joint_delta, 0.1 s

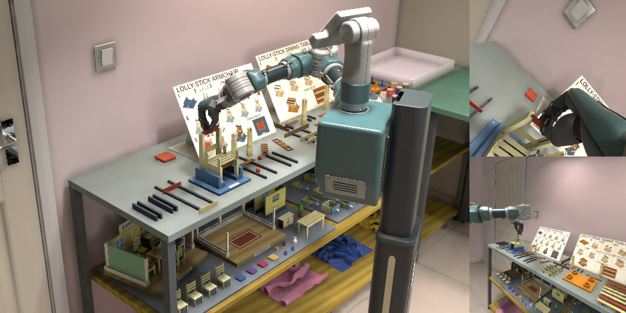R joints 105 57 -104 119 48 -83 80, 559 -228 181, 12 -18 -98, 94 -28 17, 0, tips 15 41 124, 23 53 126, 6 53 125, -10 42 56, -22 42 51. Torso joints 659. Base. Camera -282 1581 1037, 35 -83 -43, -92 -39 1

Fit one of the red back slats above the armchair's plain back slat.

R488498499491501510500500t500514494i498493497m500492496r500500500l500500500 B500500500
